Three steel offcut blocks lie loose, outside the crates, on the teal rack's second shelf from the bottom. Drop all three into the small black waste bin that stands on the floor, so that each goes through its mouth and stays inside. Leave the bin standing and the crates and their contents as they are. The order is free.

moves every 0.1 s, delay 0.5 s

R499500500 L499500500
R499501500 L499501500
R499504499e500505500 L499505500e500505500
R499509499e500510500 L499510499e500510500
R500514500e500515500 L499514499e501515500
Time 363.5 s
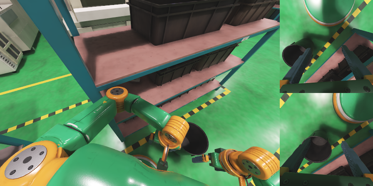C552 R571631252501600500405501530080e583587205 L523622268501600500404501530080e480568296

R500519500e500518500 L500518500e500519500
R499523500e499521499 L500523500e500522500
R499525500e499521498 L499526499e500523499
R499522500e500520499 L499523499e500521500
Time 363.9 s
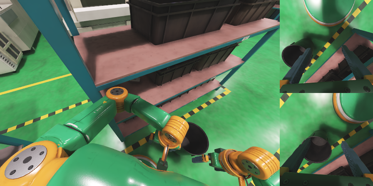C552 R570631251501600500405501530080e583587205 L523622268500600500404500530080e480568296

R500521499e500520499 L500521500e500520500
R500519499e500521500 L500519500e500520500
R499521500e500521500 L499521500e500522500
R499520500e500521500 L499520499e500521500
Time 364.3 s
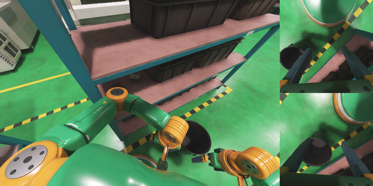C552 R571632252500600500405500530080e583587205 L523624268500600500404500530080e479569295

R499521500e500521500 L499521499e500520500
R499520500e500521500 L500520500e500520500
R500519499e500520500 L500519500e500520500
R500520499e500520500 L499520500e500520500
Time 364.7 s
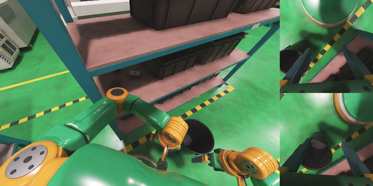C552 R571632252500600500405500530080e583587204 L523624268500600500404500530080e479569295

R500520500e501520500 L499520500e500520500
R499520500e500520500 L500520500e500521500
R499519500e500520500 L500519499e500520500
R499519500e500520500 L499520499e500520500
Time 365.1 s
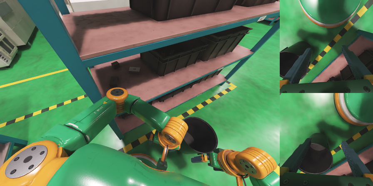C552 R571632252500600500405500530080e582587204 L523624268500600500404500530080e479569295

R500518500e500520500 L499519500e500519500
R500519499e500519500 L500519500e500519500
R500520499e500520499 L500520500e500520500
R499521500e500521500 L499521500e500521500
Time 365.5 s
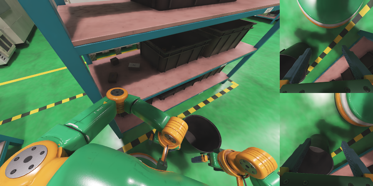C552 R571632252500600500405500530080e583587204 L523624268500600500404500530080e480569295

R499519500e501521501 L499519500e500520500
R500520500e500521500 L500520500e500521500
R500521500e500520500 L500521499e500521500
R499518500e501520501 L499518499e501519500
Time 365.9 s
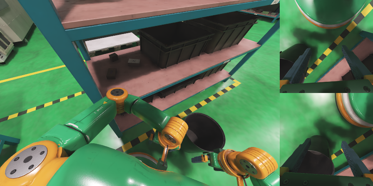C552 R571632251501600500405500530080e583587204 L523624268500600500404500530080e480569295

R499512500e502519502 L499513500e501516501
R500507500e501512502 L500508500e501510501
R500503500e500505500
hold
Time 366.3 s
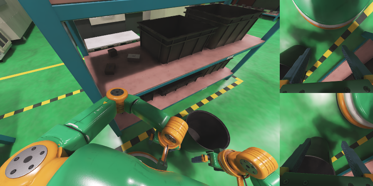C552 R571632252500600500405500530080e583587204 L523624268500600500404500530080e480569295

hold
R499502499 L499501500
R500506500e500505500 L499506500e500506500
R500512500e501513500 L499513500e500513500
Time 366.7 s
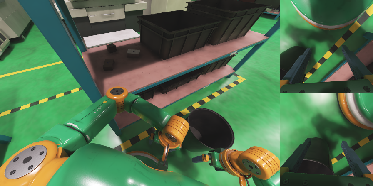C552 R571630252501600500405500530080e583587205 L523622268500600500404500530080e480568296

R500516500e501517500 L500516500e500517500
R499513500e500514500 L500513500e500514500
R499506500e500507500 L500507499
hold
hold
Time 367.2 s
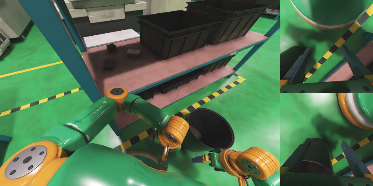C552 R571631252500600500405500530080e583588205 L523622268500600500404500530080e480569296

hold
L505489512505491500500e506484502
L511475526511482499500e512468502
L516465537515475498500e512458501
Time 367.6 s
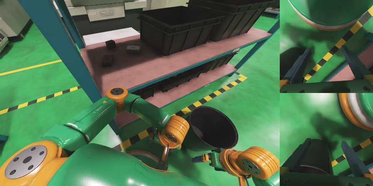C552 R571630252501600500405500530080e583587205 L523622268500600500404500530080e480568296

L518460543518470496500e511454497
L517457547519468493500e508454494
L515456549519468490500e505458492
L513457551518468488500e502468492
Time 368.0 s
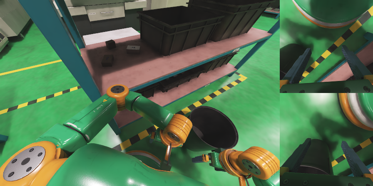C552 R571630252501600500405500530080e583587205 L525617273500600507401499517080e482561296

R500500500 L511457552518469486500
L507458552518470485500
L503459552517470483500
L500461552516470481500
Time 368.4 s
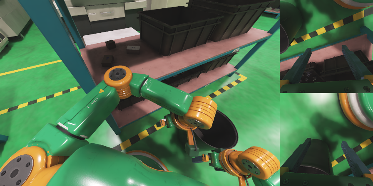C552 R571631252501600500405501530080e583587205 L532599293499595532404509472080e486542294

L497462552516471480500
L492465551516472479500
L488467550515472478500
L483470549514473477500
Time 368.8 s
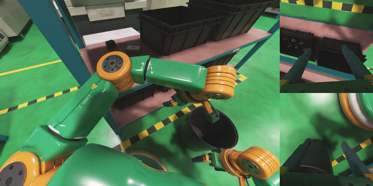C552 R571631252501600500405500530080e583587205 L536581315499585553431537438080e486534291

L480472546514474476500
L477476540513476476500e492515512
L475480535511477477500e496531513
L468486534510476476500e498537513
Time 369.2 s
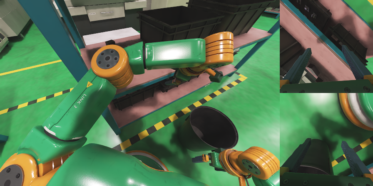C552 R571631252501600500405501530080e583587205 L533566337496574568477565428080e485531291

L460489532511474475500e498539510
L453493528511473474500e498542506
Re500502500 L448498522510473473500e500540502
L443503516509473474500e501539498
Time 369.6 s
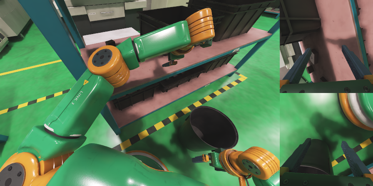C552 R571630251500600500405500530080e583587205 L524555354494564577526575439080e482537294

L439507510509473474500e503538494
L436512504508473475500e504535491
L434516498507474476500e504530490
L435520492506475477500e505525489
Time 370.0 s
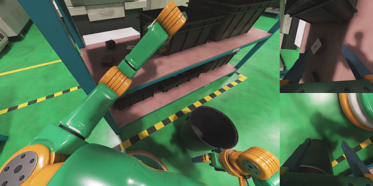C552 R571630251500600500405500530080e583587205 L506552366490558581572560466080e481553297

L436522487506476478500e504522489
L446520486504479483500e503516491
L459517488503484488500e501510494
L475511492501490494500e500506497
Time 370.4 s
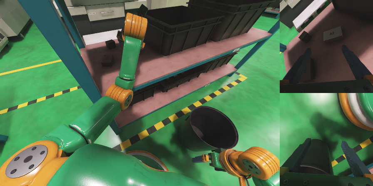C552 R571630251500600500405500530080e583587205 L481556369483555582596528501080e483567295

L488505496500495498500
hold
hold
hold
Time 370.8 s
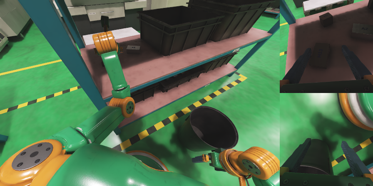C552 R571631251500600500405500530080e583587205 L459565364476555580596500528080e484574291

hold
L503500496503501503500
L506502493506502506500
L503510495506502506500
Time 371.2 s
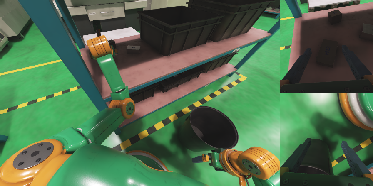C552 R571630251501600500405501530080e583587205 L456566363474556579595498532080e484575291

L497517500505502504500
L495517503
L495512503500500501500
L497506502
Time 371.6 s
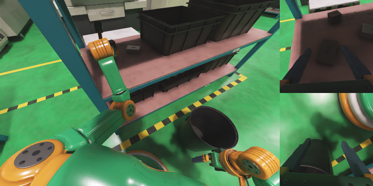C552 R571630251501600500405501530080e583587205 L457566362473551582595501531080e485578288

L499502500500500500500
hold
L500500499500500500460
L500500500500500500460
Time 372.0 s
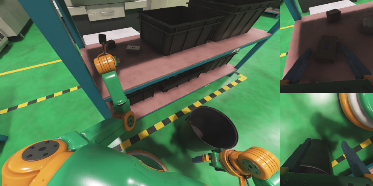C552 R571630251501600500405501530080e583587205 L456572363472546584595503530080e484585283

L500500500500500500460
L498501500500500500460
L499501500500500500490
L499501500500500500490
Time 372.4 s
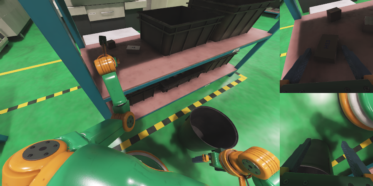C552 R571631251501600500405501530080e583587205 L456573363472546584595503530070e483585283

L500501500499500501490
hold
hold
hold
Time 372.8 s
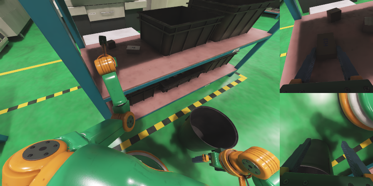C552 R571631252501600500405500530080e583587205 L456573363472546584595502530050e483585283

hold
L501496502500501500500
L504491506501502500500
L509485513504503500500
L513482519507504499500e503490506
L517481527508506499500e507487505
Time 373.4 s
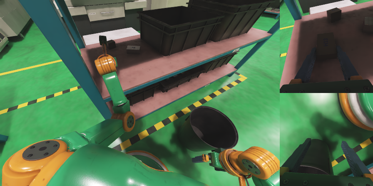C552 R571631252501600500405501530080e583587205 L456573363472546584595503530050e484585283

L519484533509506498500e508485505
L519488536510506498500e506485505
L517491537510506498500e502485507
L514494538509506497500e499483510
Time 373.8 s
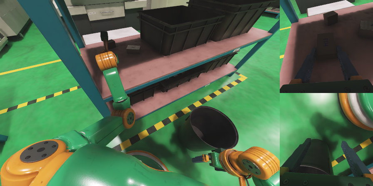C552 R571630251501600500405501530080e583587205 L460569368476545586597501526050e484581286

L511496537508505497500e496481512
L506498533507503497500e493481512
L502500527506502498500e491482511
L498501521e491481510
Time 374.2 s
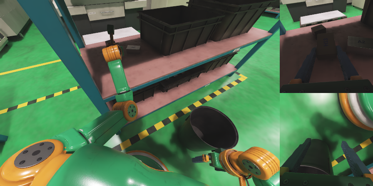C552 R571631251501600500405501530080e583587204 L468566385485536592598496517050e486574289

L496501516503499499500e491481509
L495501512502499499500e491481508
L496499508e492484506
L500496504e494491503
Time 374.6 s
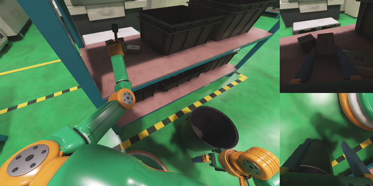C552 R571630251501600500405501530080e583587204 L471567400492529595599491511050e482565295

Le497497502
hold
L500496498502500500500
L500496498503500500500
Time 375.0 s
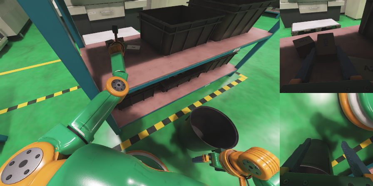C552 R571630251501600500405501530080e583587204 L470569406491529595599490512050e479557298

hold
hold
hold
hold
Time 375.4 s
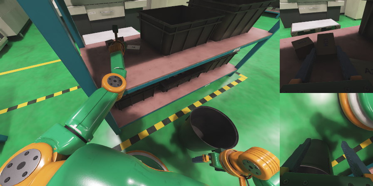C552 R571630251501600500405501530080e583587204 L470569406492528596599490512050e478557298

L499496498
L499495498
hold
L500496498
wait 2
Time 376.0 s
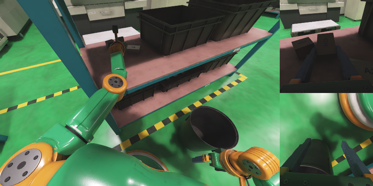C552 R571630251501600500405501530080e583587204 L470569406492527596599490512050e479557298

hold
L499497498e501492501
Re501498500 Le502486499
Re503502502 L499498498e501486501
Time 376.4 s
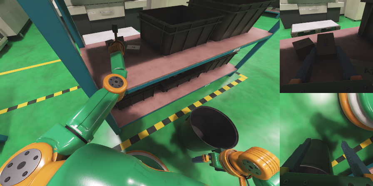C552 R571630251501600500405501530080e583587204 L470568406492527596599490512050e479557298

Le499488501
Le497487500
L501497498e496483501
Re499501501 L502497498e494486502
Le494489502
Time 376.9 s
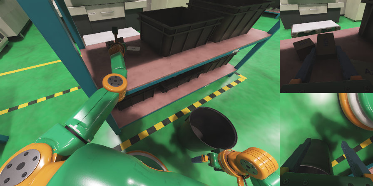C552 R571631251501600500405501530080e583587204 L469569406491527596599490512050e480553298

L500497499
L502498499e494494503
Le494494503
hold
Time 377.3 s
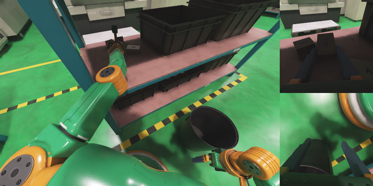C552 R571629251501600500405501530080e584586205 L469567406491526596599490512050e479545298

hold
hold
hold
hold
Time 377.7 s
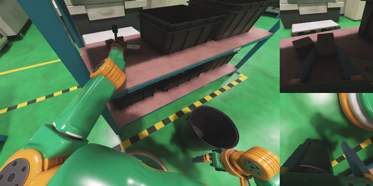C552 R571630251501600500405501530080e583586204 L469568406491526596599489512050e477542298

L497497500501500502500
L494498500501499503500
L492498497501496502500
L492497493500494501500
L488496488500492500500
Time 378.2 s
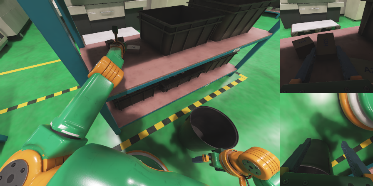C552 R571630251501600500405501530080e583587204 L470568406491527596599490512050e477542298

L484497484500491499500
L482497483500490499500
L480497482500490500500
L478497482499491500500
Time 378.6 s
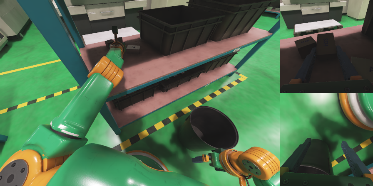C552 R571630251501600500405501530080e583587204 L467569405486528595598493517050e477542298

L478497483499491500500
L480497486500492500500
L483497489500494500500
L487497491500496500500
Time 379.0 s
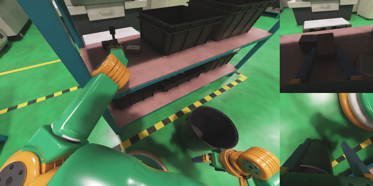C552 R571630251501600500405501530080e583587204 L460569398473530592595492530050e483539294

L489497492500497500500
L494497495501498500500
hold
hold
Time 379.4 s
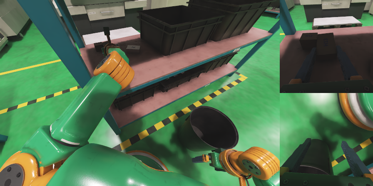C552 R571630251501600500405501530080e583587204 L451569393464533587591492540050e484535292

hold
hold
L500497500
L500497500501500501500
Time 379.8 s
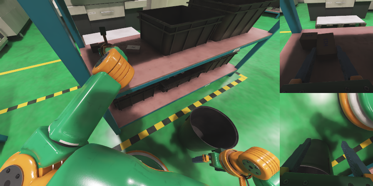C552 R571630251501600500405501530080e583587204 L448569391462533586590492543050e485535292

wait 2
L504496506503501502500
L508494514505502503500
L511492519507504504500
L513488520509506505500
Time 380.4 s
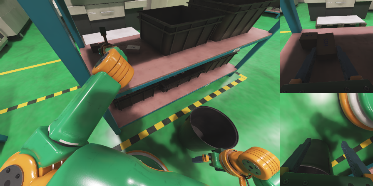C552 R571630251501600500405501530080e583587204 L448569391462534586590493543050e484535292

L515485519510508506500
L517482517510509506500
L518480514510510505500
L518479511510510504500
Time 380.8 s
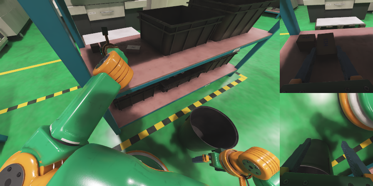C552 R571630251501600500405501530080e583587204 L450568395462529588591493541050e483539295

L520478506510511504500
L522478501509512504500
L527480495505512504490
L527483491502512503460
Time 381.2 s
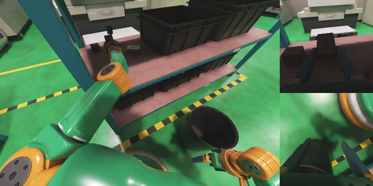C552 R571630251501600500405501530080e583587204 L457563404472515595596496529050e482548297

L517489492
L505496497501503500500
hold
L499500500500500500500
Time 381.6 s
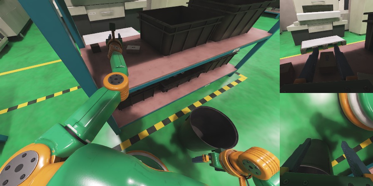C552 R571630251501600500405501530080e583587205 L466554406488502599599499512038e483556296

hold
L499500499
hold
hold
